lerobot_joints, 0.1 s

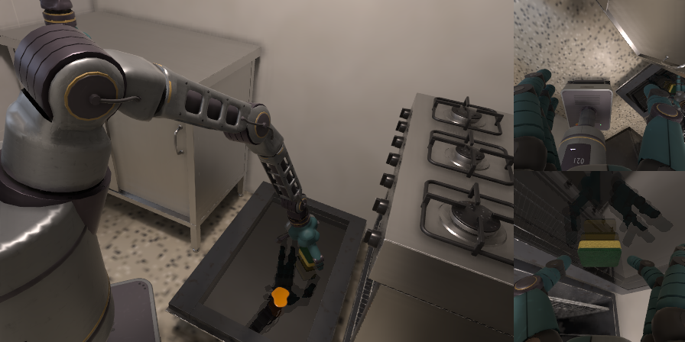R joints 63 95 -24 43 6 5 -59, 285 -935 232, 1 -38 -92, 100 1 1, 130, tips 0 -81 232, 37 160 210, 0 78 234, -37 164 206. L joints -38 52 -15 95 -8 44 124, 640 -127 852, 0 0 -100, 0 -100 0, 202, tips 0 120 232, 37 -117 234, 0 -117 234, -37 -117 234. Torso joints 18. Camera -567 -277 1386, 74 -32 -58, -34 -94 8
{"right_j1.pos": 63.1, "right_j2.pos": 95.2, "right_j3.pos": -24.1, "right_j4.pos": 42.8, "right_j5.pos": 5.6, "right_j6.pos": 4.8, "right_j7.pos": -58.8, "right_grip.pos": 64, "right_thumb_x.pos": 0.0, "right_thumb_y.pos": -80.5, "right_thumb_z.pos": 231.7, "right_index_x.pos": 36.8, "right_index_y.pos": 160.5, "right_index_z.pos": 210.0, "right_middle_x.pos": 0.0, "right_middle_y.pos": 77.5, "right_middle_z.pos": 234.5, "right_ring_x.pos": -36.8, "right_ring_y.pos": 164.3, "right_ring_z.pos": 206.4, "left_j1.pos": -38.3, "left_j2.pos": 51.9, "left_j3.pos": -15.3, "left_j4.pos": 94.6, "left_j5.pos": -8.2, "left_j6.pos": 44.2, "left_j7.pos": 124.0, "left_grip.pos": 100, "left_thumb_x.pos": 0.0, "left_thumb_y.pos": 119.6, "left_thumb_z.pos": 231.8, "left_index_x.pos": 36.8, "left_index_y.pos": -116.9, "left_index_z.pos": 234.5, "left_middle_x.pos": 0.0, "left_middle_y.pos": -116.9, "left_middle_z.pos": 234.5, "left_ring_x.pos": -36.8, "left_ring_y.pos": -116.9, "left_ring_z.pos": 234.5, "t1.pos": 17.6}

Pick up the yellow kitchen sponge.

{"right_j1.pos": 64.0, "right_j2.pos": 97.6, "right_j3.pos": -24.2, "right_j4.pos": 39.2, "right_j5.pos": 5.6, "right_j6.pos": 5.3, "right_j7.pos": -58.5, "right_grip.pos": 64, "right_thumb_x.pos": 0.0, "right_thumb_y.pos": -80.4, "right_thumb_z.pos": 231.7, "right_index_x.pos": 36.9, "right_index_y.pos": 165.0, "right_index_z.pos": 205.6, "right_middle_x.pos": 0.0, "right_middle_y.pos": 78.1, "right_middle_z.pos": 234.3, "right_ring_x.pos": -36.9, "right_ring_y.pos": 164.4, "right_ring_z.pos": 206.3, "left_j1.pos": -38.3, "left_j2.pos": 51.9, "left_j3.pos": -15.2, "left_j4.pos": 94.6, "left_j5.pos": -8.2, "left_j6.pos": 44.2, "left_j7.pos": 124.0, "left_grip.pos": 100, "left_thumb_x.pos": 0.0, "left_thumb_y.pos": 119.6, "left_thumb_z.pos": 231.8, "left_index_x.pos": 36.8, "left_index_y.pos": -116.9, "left_index_z.pos": 234.5, "left_middle_x.pos": 0.0, "left_middle_y.pos": -116.9, "left_middle_z.pos": 234.5, "left_ring_x.pos": -36.8, "left_ring_y.pos": -116.9, "left_ring_z.pos": 234.5, "t1.pos": 17.6}
